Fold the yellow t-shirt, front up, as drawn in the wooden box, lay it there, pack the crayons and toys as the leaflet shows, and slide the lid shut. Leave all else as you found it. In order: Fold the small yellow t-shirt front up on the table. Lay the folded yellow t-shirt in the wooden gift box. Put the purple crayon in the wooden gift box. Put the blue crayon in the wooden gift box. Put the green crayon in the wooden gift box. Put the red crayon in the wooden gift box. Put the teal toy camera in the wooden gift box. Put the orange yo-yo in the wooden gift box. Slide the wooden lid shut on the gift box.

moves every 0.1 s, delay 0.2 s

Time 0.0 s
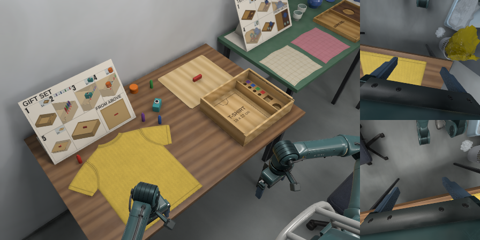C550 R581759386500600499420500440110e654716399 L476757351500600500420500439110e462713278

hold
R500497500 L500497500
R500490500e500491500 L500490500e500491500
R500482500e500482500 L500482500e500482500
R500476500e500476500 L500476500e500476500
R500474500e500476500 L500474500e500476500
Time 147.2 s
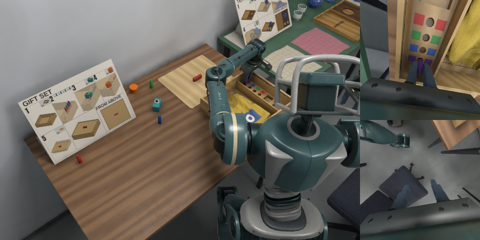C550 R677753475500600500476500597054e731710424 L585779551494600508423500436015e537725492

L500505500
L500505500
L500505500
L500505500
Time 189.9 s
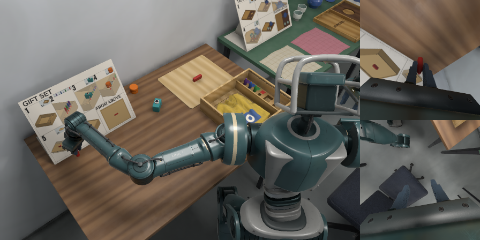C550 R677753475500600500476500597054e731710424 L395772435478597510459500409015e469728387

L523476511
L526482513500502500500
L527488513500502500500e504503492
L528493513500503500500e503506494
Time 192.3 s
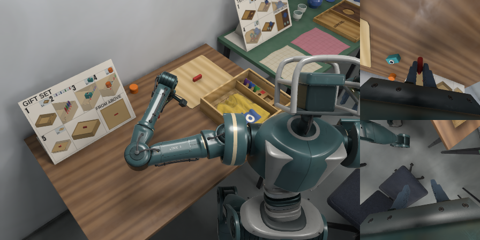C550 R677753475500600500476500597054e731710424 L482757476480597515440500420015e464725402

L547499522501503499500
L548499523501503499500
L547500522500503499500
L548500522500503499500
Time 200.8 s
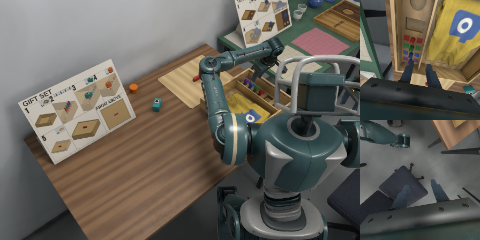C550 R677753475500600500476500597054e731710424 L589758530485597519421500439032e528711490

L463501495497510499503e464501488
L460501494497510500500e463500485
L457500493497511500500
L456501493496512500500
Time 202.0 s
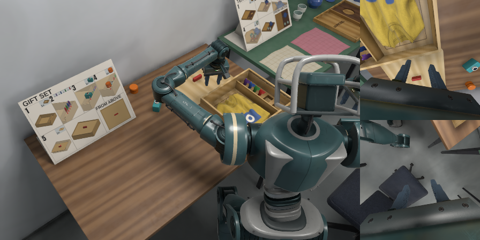C550 R677753475500600500476500597054e731710424 L535759522495599510402497481047e483716466

L452504492497512500500
L454504493497512500500
L456503493497511500504
L459503494496511500500
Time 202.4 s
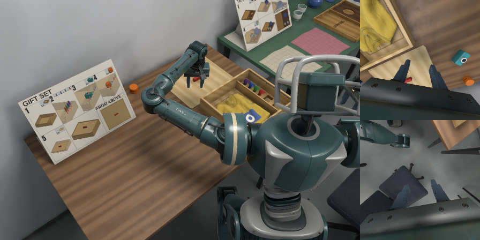C550 R677753475500600500476500597054e731710424 L513761518499600505400499501050e473719452

L461504494497510500500
L463506495498507500500
L465507495499504500500
L468510496e496498488
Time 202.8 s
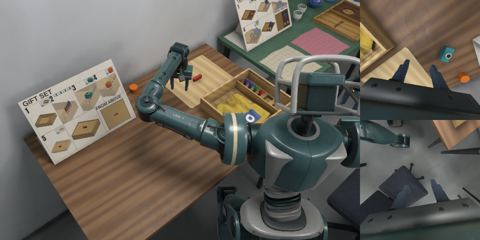C550 R677753475500600500476500597054e731710424 L498762516500600501401500514054e470720447

L470513496e495500488
L473514497
L476515496
L478514497
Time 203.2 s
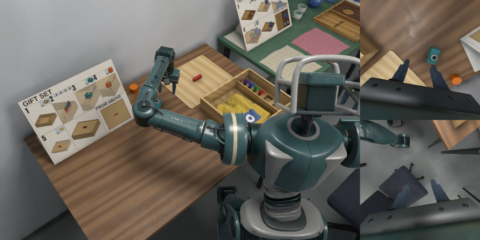C550 R677753475500600500476500597054e731710424 L484766514500600500402500518054e468720441

L481512498
L489507499
hold
hold
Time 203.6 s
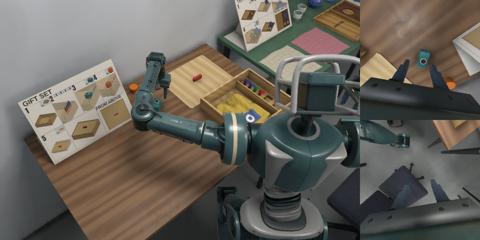C550 R677753475500600500476500597054e731710424 L475772513500600500402500518054e467722438

hold
hold
L499505502
L498511504500501500500
L498518505
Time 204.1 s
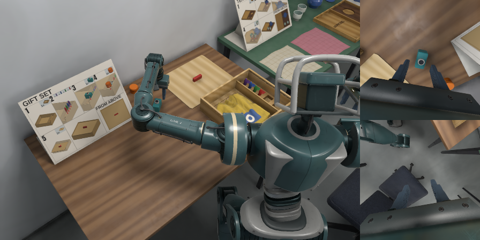C550 R677753475500600500476500597054e731710424 L474773513500600500402500518054e467722438

L498520505500501500496
L498522502
L499521501500501500494
L500519500
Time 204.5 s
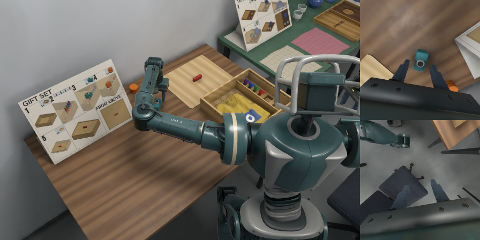C550 R677753475500600500476500597054e731710424 L473780515500600500402500519050e468723440

L501515500
L500509500
L500503500
hold
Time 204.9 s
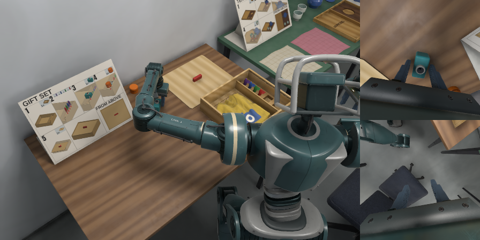C550 R677753475500600500476500597054e731710424 L473787515500600500402500520048e468725440

L500500500500500500495
L500500500
L500500500500500500495
hold
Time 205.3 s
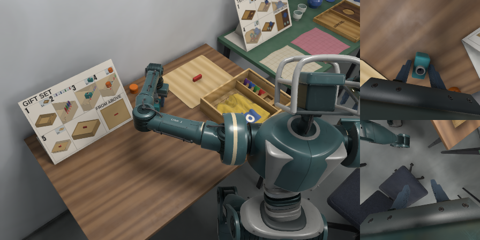C550 R677753475500600500476500597054e731710424 L473788515500600500402500520043e468725440

L500500500500500500495
hold
L500500500500500500495
hold
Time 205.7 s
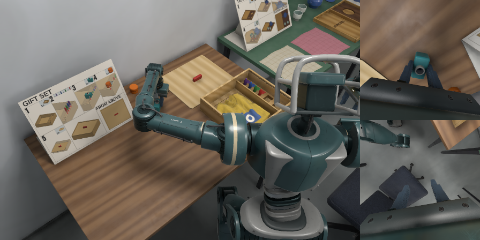C550 R677753475500600500476500597054e731710424 L473788515500600500402500520034e468725440

L500500500500500500495
hold
L500500500500500500504
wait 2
L500490500
L500481500
L500474500
L500474500
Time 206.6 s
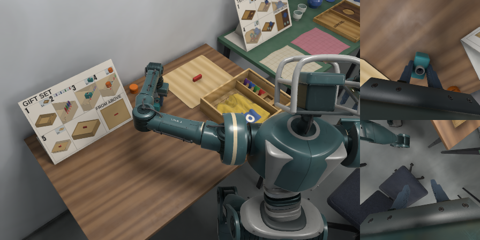C550 R677753475500600500476500597054e731710424 L473785515500600500402500520033e468725440

L501474501
L505475501500501500500
L513474501500503500500
L522473501500504500500e503492505
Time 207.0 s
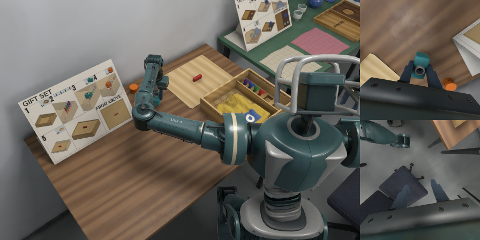C550 R677753475500600500476500597054e731710424 L473775515500600500402500520033e468723440

L530475502500504500500e503491507
L535480502500504500500
L537488502499505500500
L536494502499506500500
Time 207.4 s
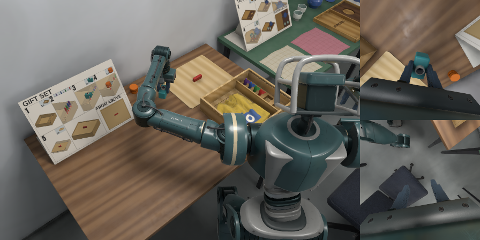C550 R677753475500600500476500597054e731710424 L483764515500600501403500525033e468720442

L537496502500507499500
L539497502500507499500
L542497503500507500500
L544498503500507500500e511495520
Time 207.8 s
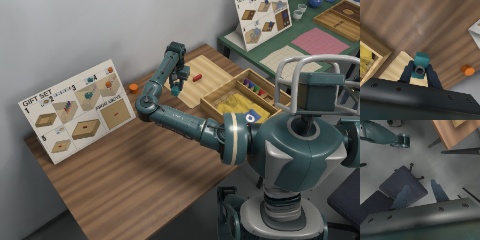C550 R677753475500600500476500597054e731710424 L500761516500600500406500535033e471719448

L546498503500508500500e512493520
L547497503500508499500
L549497503500508499500
L550498503500507499500
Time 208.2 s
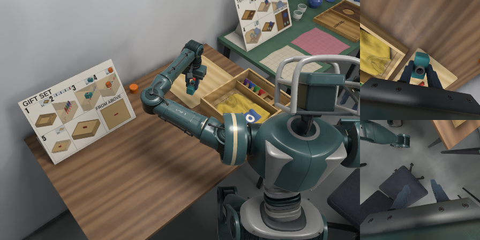C550 R677753475500600500476500597054e731710424 L517760517500600500410500544033e475717455

L551498503500507500500
L551498503500508500500
L552499503500508500500
L551499503500508499500e531495527
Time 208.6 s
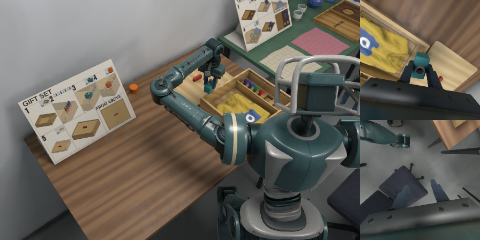C550 R677753475500600500476500597054e731710424 L538759519500600500415500553033e483716466

L551499503500508499500e532495525
L550498503500508499500e533496523
L550500503500507500500e536497522
L548499503501507500500e536495519
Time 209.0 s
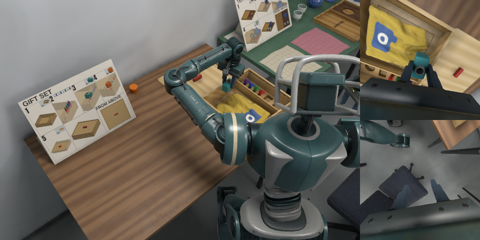C550 R677753475500600500476500597054e731710424 L559759520500600500422500563033e496715477

L547499503501507500500
L544499503500507499500
L543500502500507499500
L541500502500506500500
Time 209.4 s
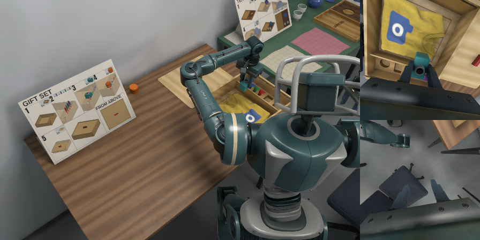C550 R677753475500600500476500597054e731710424 L579758521500600500429500570033e511713485

L539501502500505500500
L537503503500504500500
L537508503
L534514502e531503503
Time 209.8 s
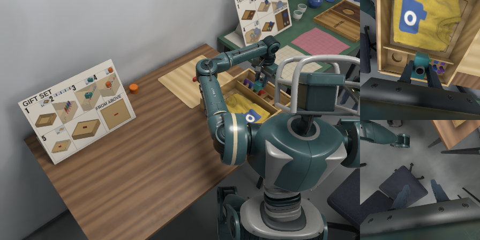C550 R677753475500600500476500597054e731710424 L596759522500600500435500576033e527713490

L524518501
L512520500
L504522500500500499500
L501524500
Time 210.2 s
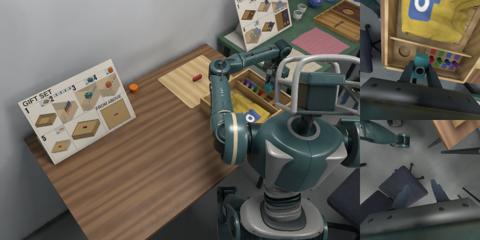C550 R677753475500600500476500597054e731710424 L608765523499600500436500577033e540715491

L500525500
L500523500
L500515499
hold
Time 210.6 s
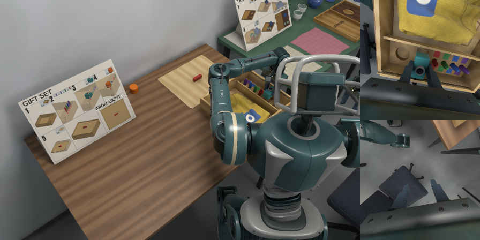C550 R677753475500600500476500597054e731710424 L608776523500600500436500577033e540722492

L499500500
hold
hold
hold
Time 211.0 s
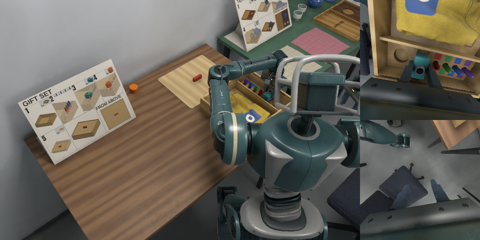C550 R677753475500600500476500597054e731710424 L608777523500600500436500577033e540723492

L499502501
L499504501
L498505501
L498504501
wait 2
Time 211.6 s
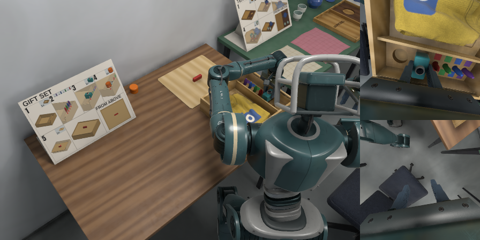C550 R677753475500600500476500597054e731710424 L608779523500600500436500577033e540723492

L500500500
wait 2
L500501500
L500503500
L500505500
L500506500
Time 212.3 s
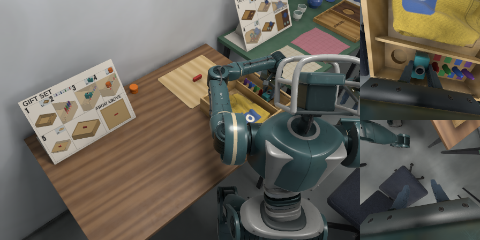C550 R677753475500600500476500597054e731710424 L607780523500600500436500577033e539724492

L500506500
L500506500
L500507500
L500506500
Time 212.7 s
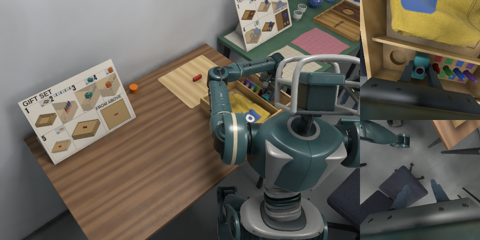C550 R677753475500600500476500597054e731710424 L607782524500600500436500577033e539725492

L500505500
L500504500
hold
hold
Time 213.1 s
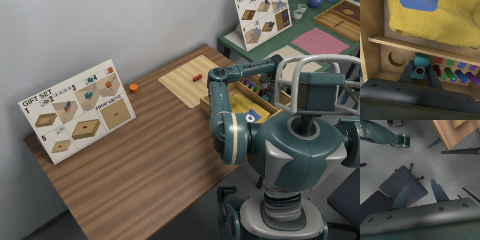C550 R677753475500600500476500597054e731710424 L607784524500600500436500577033e540726492

hold
L500500500500500500510
L500500500500500500507
hold
hold
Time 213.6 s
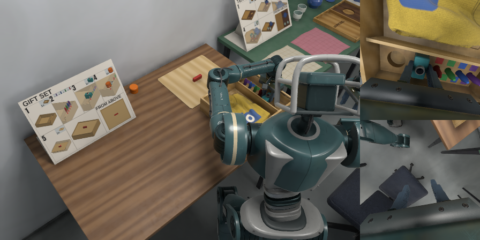C550 R677753475500600500476500597054e731710424 L607785524500600500436500577037e540727492

hold
hold
L500489500e499491500
L500477500
L500466500
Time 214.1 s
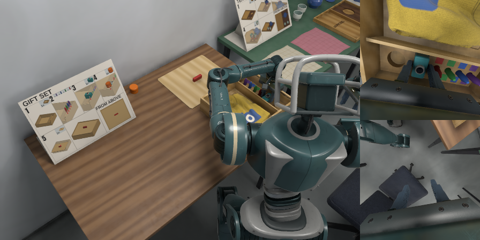C550 R677753475500600500476500597054e731710424 L607784524500600500436500577040e540726492

L499465500
L500465500
L500472500
L500484500
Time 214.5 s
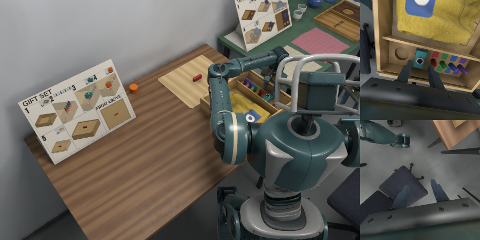C550 R677753475500600500476500597054e731710424 L607771524500600500436500577040e539720492

hold
L500500500
hold
L499499500
L493494501
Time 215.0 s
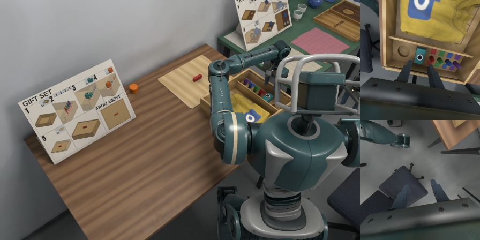C550 R677753475500600500476500597054e731710424 L607765523500600500436500577040e540717492

L486488501500500500503
L481484501e482489497
L478484501
L476488502501498500500
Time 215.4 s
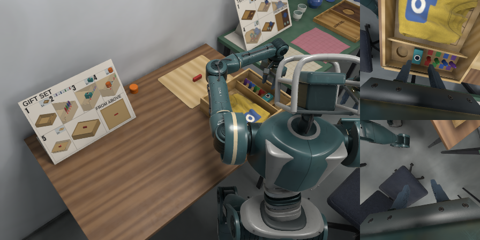C550 R677753475500600500476500597054e731710424 L603761524500600500436500577043e535714491

L474493503501496500500
L471498504501493500500
L469500504502490500503
L467501505503488500500
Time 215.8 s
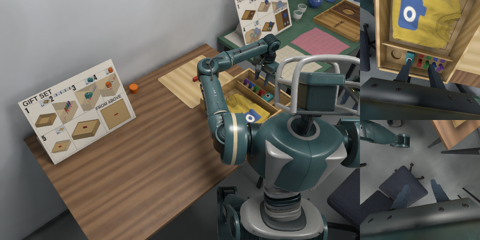C550 R677753475500600500476500597054e731710424 L592757525501600501432499573043e526713490

L464501506503487500500
L462501507503487500500e470498489
L460501508503486500503
L458500508503486500500
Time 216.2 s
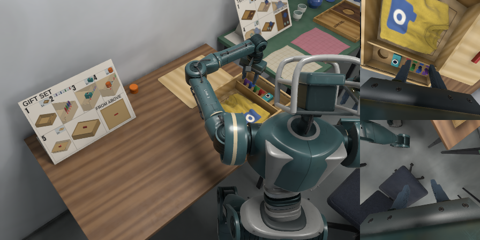C550 R677753475500600500476500597054e731710424 L577758527500600506420497560046e513713486

L456501509503485500500
L454502510503485500500
L452502510504485500500
L451502511504484500500e473500481
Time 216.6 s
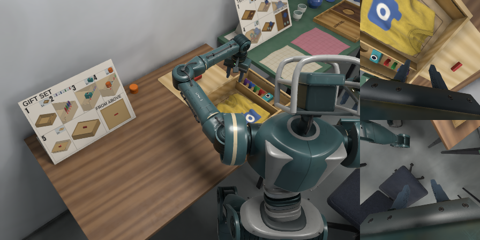C550 R677753475500600500476500597054e731710424 L561758530499600510410495544049e504713482

L450502511504484500504
L450502511503484500500
L449503511504484500503
L448504512504483499500
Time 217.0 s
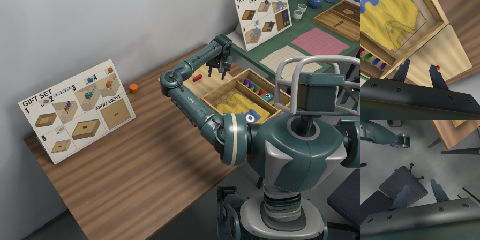C550 R677753475500600500476500597054e731710424 L541759535497599515403494522053e492714474

L448504511504483500500
L448504511504483500500e486500485
L449504510504484500503
L449503509504484500500
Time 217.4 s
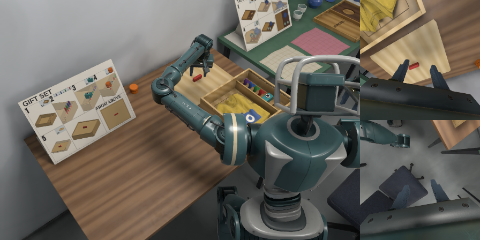C550 R677753475500600500476500597054e731710424 L519761539494598519400494497055e484717467

L449505508504484500500
L450505508504484500500
L452505507504484500500
L454505506504485500500
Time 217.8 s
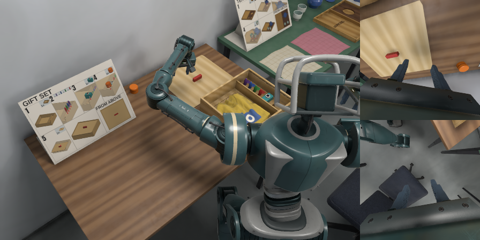C550 R677753475500600500476500597054e731710424 L498763543489597522404495474058e479718461

L456505504503485500504
L458505503503486500500e497500495
L459505502503486500500e498499497
L461505502503488500500
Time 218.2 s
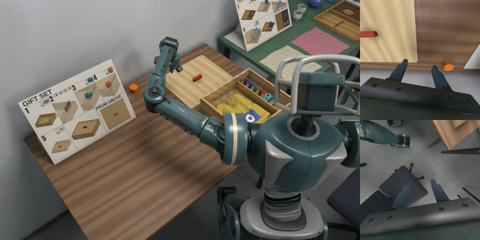C550 R677753475500600500476500597054e731710424 L479765545485596524412498453062e477720458

L464506501503491500500
L466509499
L468512498
L471514498500500500500
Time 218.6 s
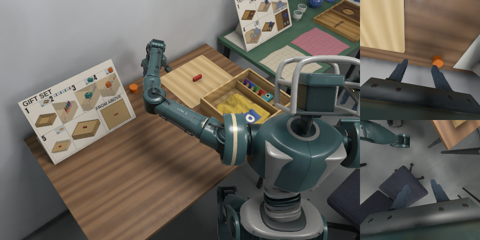C550 R677753475500600500476500597054e731710424 L461768546481595525420500440062e476721457

L473515498
L474515497
L476515497
L479514497
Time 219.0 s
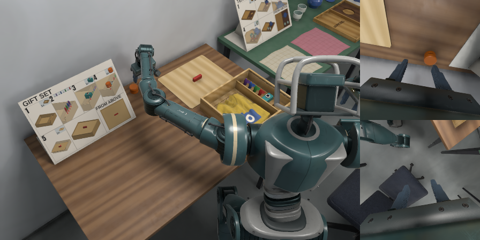C550 R677753475500600500476500597054e731710424 L451773545481595525420500440062e476722457

L482512498
L489506498
L495502499
hold
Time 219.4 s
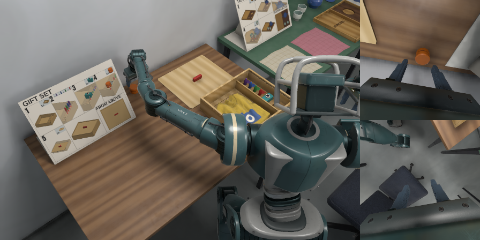C550 R677753475500600500476500597054e731710424 L442778544481595525420500440062e477725459

hold
hold
L500503500
L500507500
L500511500
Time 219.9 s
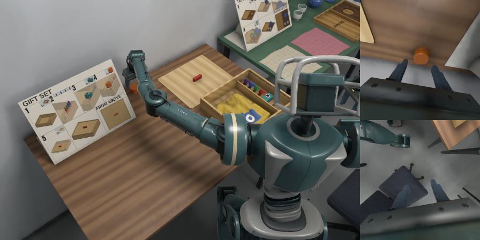C550 R677753475500600500476500597054e731710424 L442778544481595526420500440062e477725459

L499512499500500500497
L499513499
L499513499
L499511500e502502502
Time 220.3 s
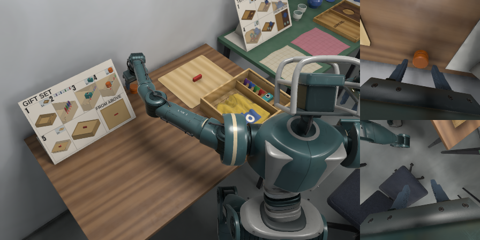C550 R677753475500600500476500597054e731710424 L442784543481595526420500440059e478727459

L499508500e501499502
L500505500
hold
hold
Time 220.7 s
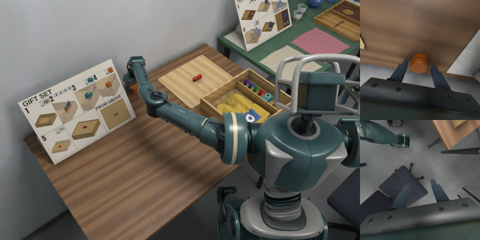C550 R677753475500600500476500597054e731710424 L441787543481595525420500440059e478728459

L500500500500500500495
L500500500
L500500500500500500495
hold
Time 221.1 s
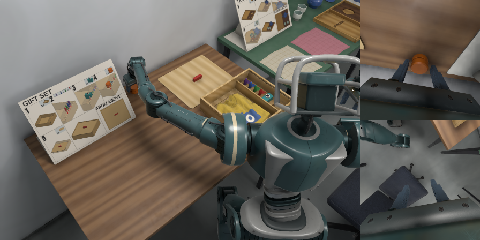C550 R677753475500600500476500597054e731710424 L441787543481595526420500440054e478728459

L500500500500500500495
hold
L500500500500500500495
hold
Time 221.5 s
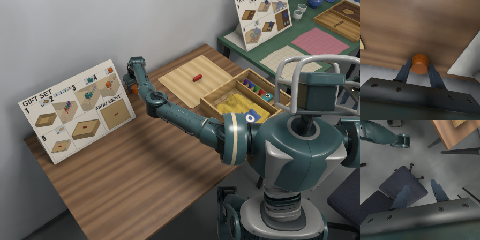C550 R677753475500600500476500597054e731710424 L441787543481595526420500440044e478728459

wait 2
L500491500500500500495
L500481500
L500475500
L500475500
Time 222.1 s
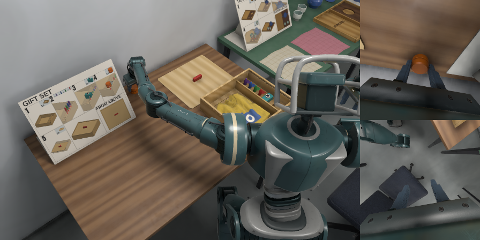C550 R677753475500600500476500597054e731710424 L441786543481595525420500440043e478727459

L501475500
L504474499
L511473498
L518473497
